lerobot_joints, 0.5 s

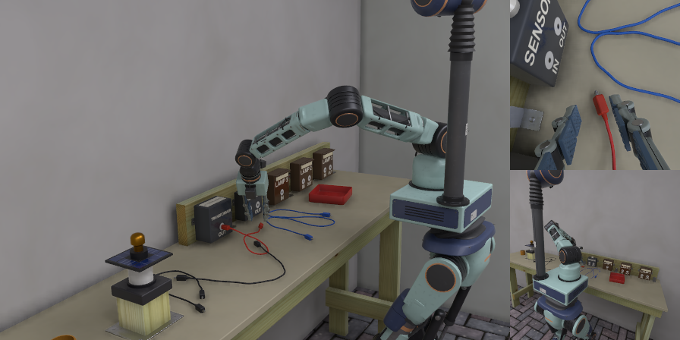R joints -69 65 -52 82 22 53 86, 546 241 58, 22 -42 -88, -88 -47 0, 41. Torso joints 375. Base. Camera -610 1681 704, 61 -75 -26, -78 -62 -3
{"j1.pos": -69.3, "j2.pos": 65.2, "j3.pos": -52.0, "j4.pos": 82.4, "j5.pos": 22.3, "j6.pos": 53.2, "j7.pos": 85.5, "grip.pos": 30, "t1.pos": 375.2, "forward.pos": 0.0, "left.pos": 0.0, "turn_left.pos": 0.0}

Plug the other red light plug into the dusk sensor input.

{"j1.pos": -67.6, "j2.pos": 62.9, "j3.pos": -48.0, "j4.pos": 88.0, "j5.pos": 23.2, "j6.pos": 44.8, "j7.pos": 77.9, "grip.pos": 21, "t1.pos": 375.2, "forward.pos": 0.1, "left.pos": 0.0, "turn_left.pos": 0.0}
